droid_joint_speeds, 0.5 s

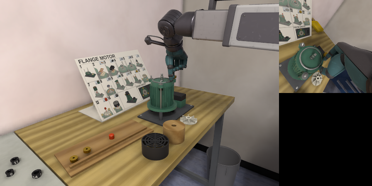R joints 7 94 71 -33 -82 70, 635 -162 1007, -1 3 -100, 25 -97 -3, 10, tips 15 25 122, 15 64 122, 7 36 87, -8 32 78, -18 32 70. Torso joints 667. Base. Camera 296 500 1194, 58 -74 -33, -80 -60 -4

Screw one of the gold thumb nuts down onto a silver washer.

[0.00, 0.00, 0.023, 0.00, 0.00, 0.00, 0.82, 0.000, 0.000, 0.000, 0.000, 0.011, -0.002, 0.000, 0.000, 0.000, 0.000, 0.000, 0.000, 0.000, 0.000, 0.000, 0.000, 0.000, 0.000, 0.000]
